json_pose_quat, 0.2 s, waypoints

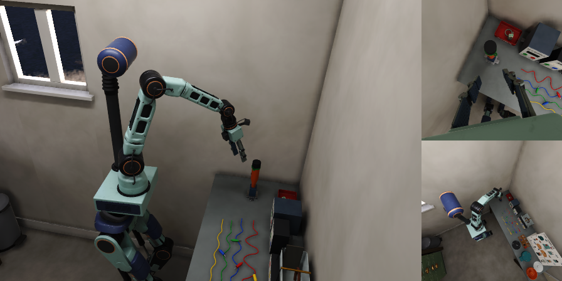R 499 232 289, 30 15 -94, 60 -80 7, 62. Base. Camera 473 -1111 1186, -8 85 -52, 99 12 4
{"arm": {"position": [0.499, 0.232, 0.289], "rotation": [0.022, -0.934, -0.315, -0.167], "gripper": 0.062}, "base": [0.000, 0.000, 0.000]}

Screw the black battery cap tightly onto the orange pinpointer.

{"done": true}
